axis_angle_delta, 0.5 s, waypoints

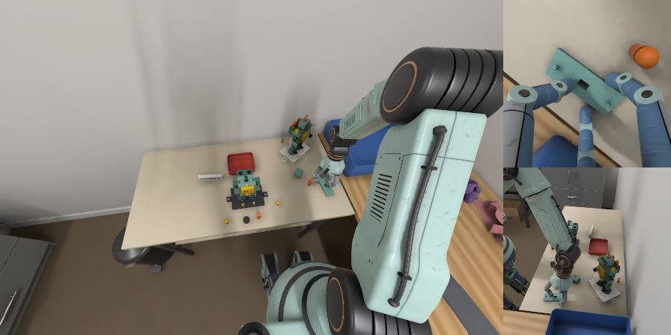R 370 -154 24, -23 -6 -97, 94 25 -24, 46, tips 0 -25 147, 29 17 152, -31 15 152. Base. Camera 42 206 705, 53 -3 -85, -6 -100 0

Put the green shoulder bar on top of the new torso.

position: -0.1 0.0 4.9; rotation: -0.30 0.95 -0.07 0.3; gripper: 5.0; thumb: 0.0 0.0 0.0; index: 0.3 0.1 -0.1; middle: -0.3 0.3 -0.1
